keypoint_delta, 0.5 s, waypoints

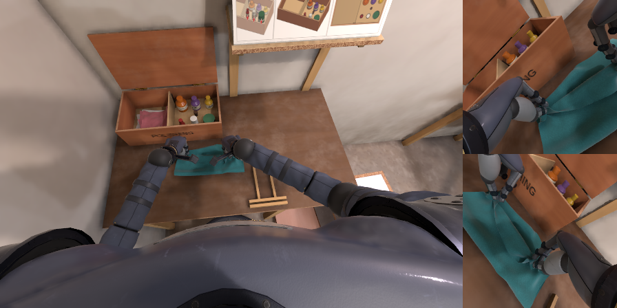R -11 746 332, 3 100 -7, -43 8 90, 0, tips 15 38 126, 24 52 126, 6 53 126, -10 43 56, -22 42 51. L -200 744 341, 1 100 5, -7 5 -100, 0, tips 15 -37 125, 25 -46 124, 6 -50 125, -10 -43 56, -22 -42 51. Base. Head -6 66. Camera 783, 0 91 41, 100 0 0

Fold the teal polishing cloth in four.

R499468472500501500496500508t502519493i498493497m499492496r500500500l500500500 L500459474498499496500500496t502483494i497506497m500506497r500500500l501500501 B500500500
